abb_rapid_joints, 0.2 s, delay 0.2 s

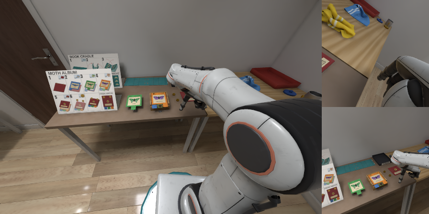R joints -15 1 111 -67 91 81, 532 -26 99, 2 -3 -100, 15 -99 3, 98, tips 22 -15 175, 22 147 177, 9 62 105, -14 57 94, -31 55 85. Torso joints 304. Base. Camera 22 161 594, 71 4 -70, 6 -100 0
MoveAbsJ [-14.6,0.5,110.7,-67.2,91.1,81.5], vmax, fine, tool0;
g_MoveTo 98.2;
Set_thumb [21.6,-15.3,175.0];
Set_index [21.6,146.6,176.9];
Set_middle [9.1,61.8,105.0];
Set_ring [-13.8,56.9,94.2];
Set_little [-30.6,55.4,84.5];
Set_torso [304.1];
Set_base [0.0,0.0,0.0];

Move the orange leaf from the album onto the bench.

MoveAbsJ [-12.7,-1.7,110.5,-60.2,89.3,81.8], vmax, fine, tool0;
g_MoveTo 75.5;
Set_thumb [21.7,2.9,176.5];
Set_index [21.6,132.8,178.4];
Set_middle [9.1,61.9,104.5];
Set_little [-30.3,55.8,84.3];
Set_base [0.1,0.1,0.0];
